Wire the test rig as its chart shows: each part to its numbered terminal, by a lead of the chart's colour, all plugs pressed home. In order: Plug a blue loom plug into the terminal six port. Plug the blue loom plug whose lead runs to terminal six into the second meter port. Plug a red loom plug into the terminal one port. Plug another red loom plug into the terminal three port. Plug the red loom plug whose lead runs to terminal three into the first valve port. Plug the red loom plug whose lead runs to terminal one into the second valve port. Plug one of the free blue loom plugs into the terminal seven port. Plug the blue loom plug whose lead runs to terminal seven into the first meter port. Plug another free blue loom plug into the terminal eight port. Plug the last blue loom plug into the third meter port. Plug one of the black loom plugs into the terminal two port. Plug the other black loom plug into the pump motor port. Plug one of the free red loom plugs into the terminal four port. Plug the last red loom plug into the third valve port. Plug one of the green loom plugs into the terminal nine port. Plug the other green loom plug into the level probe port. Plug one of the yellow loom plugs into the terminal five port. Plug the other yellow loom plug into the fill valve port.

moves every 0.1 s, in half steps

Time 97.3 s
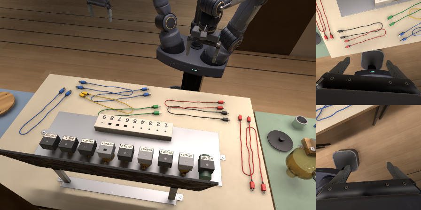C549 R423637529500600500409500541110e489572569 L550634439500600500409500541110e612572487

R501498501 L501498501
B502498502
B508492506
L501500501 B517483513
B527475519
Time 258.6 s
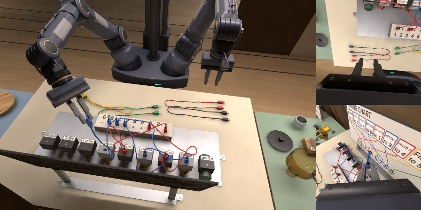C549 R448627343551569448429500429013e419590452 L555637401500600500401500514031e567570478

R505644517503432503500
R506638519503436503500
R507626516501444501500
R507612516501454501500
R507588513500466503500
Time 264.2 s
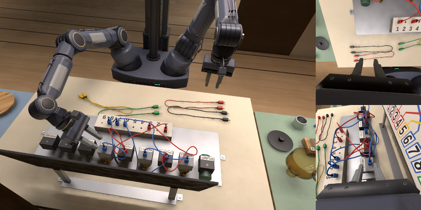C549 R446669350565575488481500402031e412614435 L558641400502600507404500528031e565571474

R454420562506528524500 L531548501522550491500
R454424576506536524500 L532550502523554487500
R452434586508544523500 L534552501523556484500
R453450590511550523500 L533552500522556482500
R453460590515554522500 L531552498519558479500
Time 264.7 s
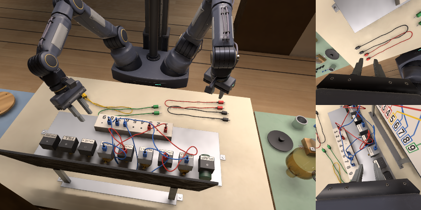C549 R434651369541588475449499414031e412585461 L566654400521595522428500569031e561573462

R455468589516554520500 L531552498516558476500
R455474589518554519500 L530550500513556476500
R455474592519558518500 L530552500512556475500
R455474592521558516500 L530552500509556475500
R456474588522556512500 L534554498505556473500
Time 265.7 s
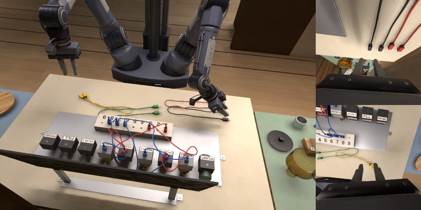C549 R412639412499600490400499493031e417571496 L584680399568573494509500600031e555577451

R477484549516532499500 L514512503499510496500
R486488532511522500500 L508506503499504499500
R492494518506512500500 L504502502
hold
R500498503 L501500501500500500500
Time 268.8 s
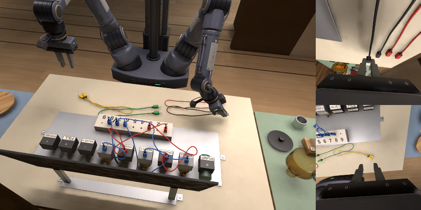C549 R408636421499600501401499514031e416571499 L583685402561579499500501600013e556578449

L447444531499452537500
L435454536495448538500
L425462540490444539500
L421470541486442538500
L418470541483442538500
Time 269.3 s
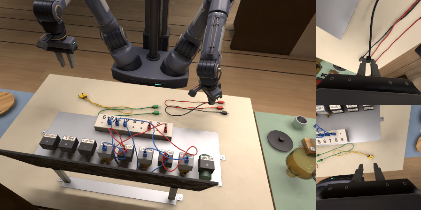C549 R408636421499600501401499514031e416571499 L567675410531594513459501591013e563573464

L417472540481442535500
L417476534478442532500
L413482521474440530500
L412488509471440527500
L411494484467444523500
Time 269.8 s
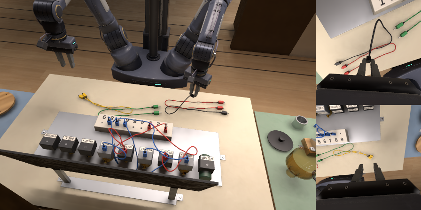C549 R408636421499600501401499514031e416571498 L545670416500600499418501558013e569571480

L409496462464448520500
L406494435460450519500
L408492416457456516500
L410490404453458511500
L410490398453462508500
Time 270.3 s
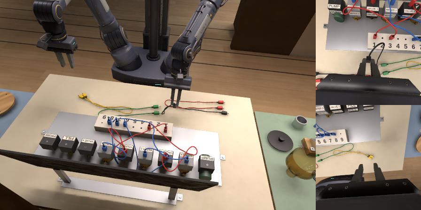C549 R408636421499600501401499514031e416571498 L519668396495591458401501514013e563570474

L414500402455464504500e383496443
L422512411456468503500
L437524427462474500500
L458534449469480499500
L477532470479488498500
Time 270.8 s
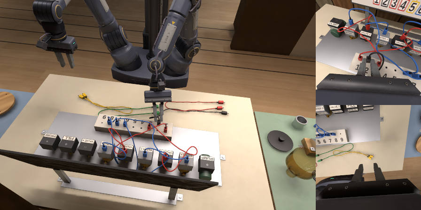C549 R407636421499600501401499514031e416571499 L503674378507573432401500490013e530572462

L491522487487496498500
L500514494
L501510499497498500500
hold
hold
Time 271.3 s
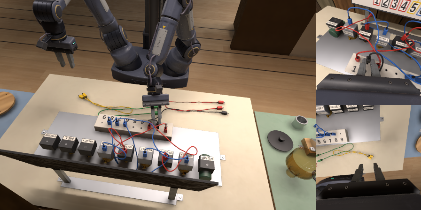C549 R407636421499600501401499514031e416571499 L503677376509571430401500488013e521575461

L501500501
hold
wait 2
L503500503
L504504504
L504508504
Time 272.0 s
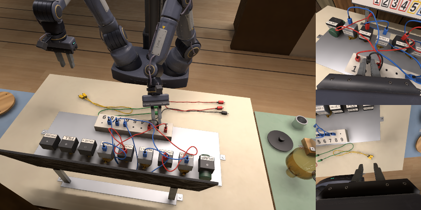C549 R407636421499600501401499514031e416571499 L503677377509571430401500488013e520575461

L503510506
L503512506
L503512503
L501512501
L501510501
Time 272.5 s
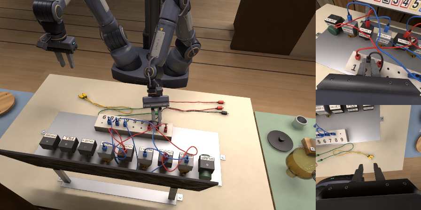C549 R407636421499600501401499514031e416571499 L503681377508570430401500488013e518576460

L501512501
L501514501
L501518501
L501520501
L503522500
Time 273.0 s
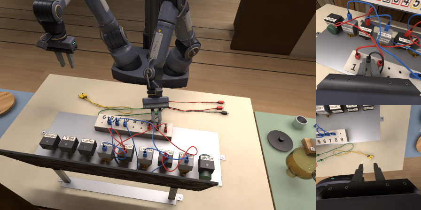C549 R407636421499600501401499514031e416571498 L503683377509570429401500488013e516577459

L501520501
L501526501
L503530500
L501500499503500500500
hold
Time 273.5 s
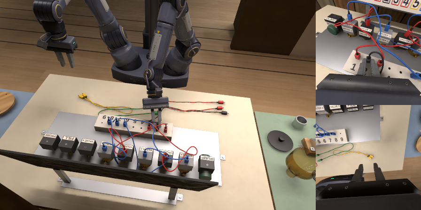C549 R407636422499600500401499514031e416571498 L503683377509568427401500488013e516577459

hold
hold
hold
hold
L501498501
hold
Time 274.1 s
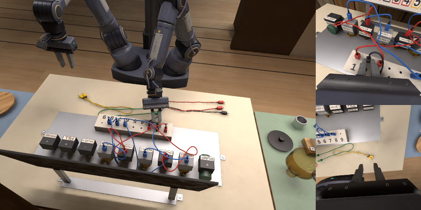C549 R407636421499600501401499514031e416571498 L503683377509569429401500487013e516577459

hold
hold
L501498501500500500518
hold
hold
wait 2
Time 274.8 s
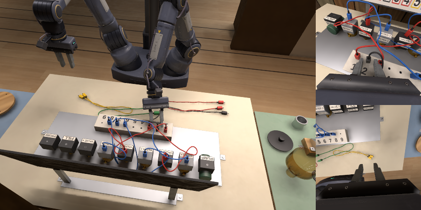C549 R407636421499600501401499514031e416571499 L503683377509570429401500488031e516577459

hold
L503498503
L501488510507502502500
L502474517513504502500
L509458524521510502500e592472510
L519454529527514502500e626474503
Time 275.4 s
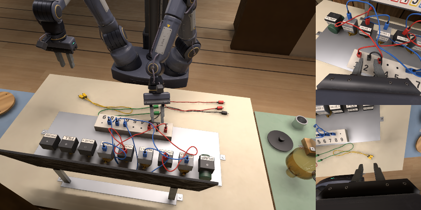C549 R407636421499600501401499514031e416571499 L504677381505577436400500492031e525573461

L533456529532522502500
L542466530535528500500
L550476530538532497500
L564486533543538496500
L577496538544542494500
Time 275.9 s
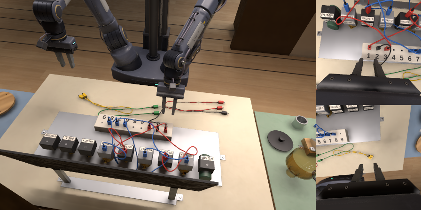C549 R407636421499600501401499514031e416571499 L514670387495592461401501515031e556572462

L586502540546548490500
L589508542546550484500
L592510543544550480500
L594510541542548477500
L596510541540548473500
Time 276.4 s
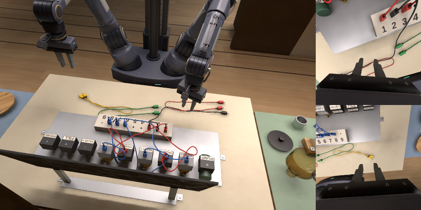C549 R408636421499600501401499514031e416571499 L539672398502600504419499558031e564575460

L596510541539548469500
L596510541535550464500
L595510540532550461500
L592510540530548458500
L591512538525548457500
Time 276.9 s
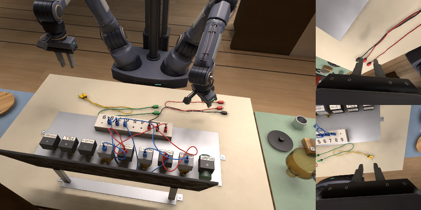C549 R408636421499600501401499514031e416571499 L562675408538589524450498587031e564577454

L591516538520550454500
L587522537517548454500
L573528531513542458500
L559530524508536465500
L538522517504526477500
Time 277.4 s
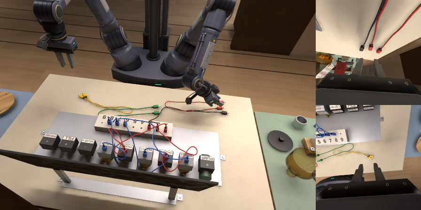C549 R408636421499600501401499514031e416571499 L581681416573567513484498599031e561579450

L522514512500516486500
L511506506500508492500
L507504504
hold
L503500503499500499500
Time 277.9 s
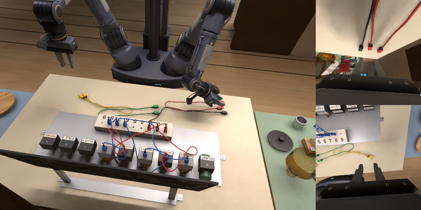C549 R408636421499600501401499514031e416571499 L583683417577563509489498599031e560580448

hold
hold
L500514503
L500530506
L501544507497498500500
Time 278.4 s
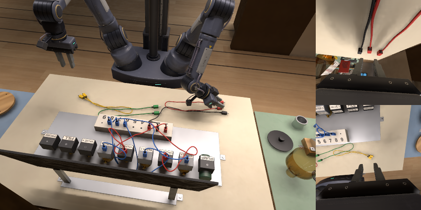C549 R408636421499600501401499514031e416571499 L583687417577563509489499599031e559581445

L500548506
L500542506
L500528503
hold
hold
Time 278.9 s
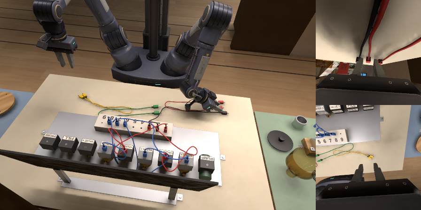C549 R407636421499600501401499514031e416571499 L583694418578563509489500599031e556586438

L501504501500500500469
hold
hold
hold
hold
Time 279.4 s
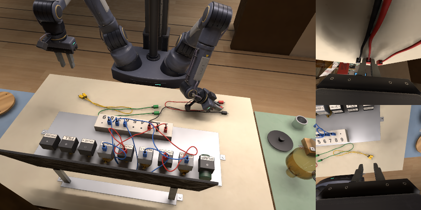C549 R408636421499600501401499514031e416571499 L583695418578562509489500599013e556586438

hold
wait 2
L500484500
L499468493500504500500
L495460477500512500500
L491464459500520500500
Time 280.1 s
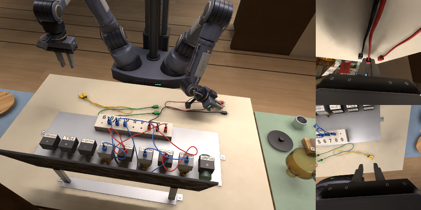C549 R408636421499600501401499514031e416571499 L583690416578563506492500600013e557583442

L485478437500528500500
L480494426500534500500
L482512432500532500500
L486526444499526501500
L493534466499516501500
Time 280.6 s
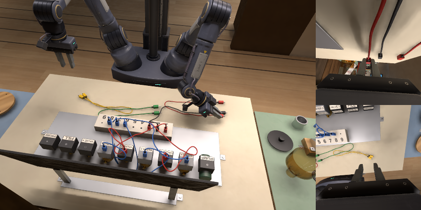C549 R408636421499600501401499514031e416571499 L579690399577563487517500598013e555585439

L496534484499508501518
L499522496500504500500
hold
hold
hold
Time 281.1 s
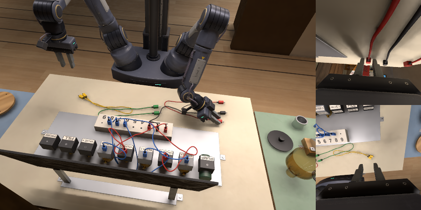C549 R408636421499600501401499514031e416571499 L578694397576563484521500598030e554588435

hold
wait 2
L500496503
L500484503
L501470504
L509458513500498503500
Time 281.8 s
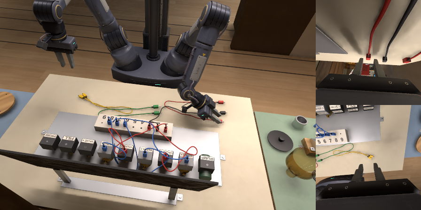C549 R408636421499600501401499514031e416571499 L578691397576563484521500598031e554586438

L519454526501496507500
L533462543502492511500
L539476556502490511500
L534488548501492510500
L523494533501496507500
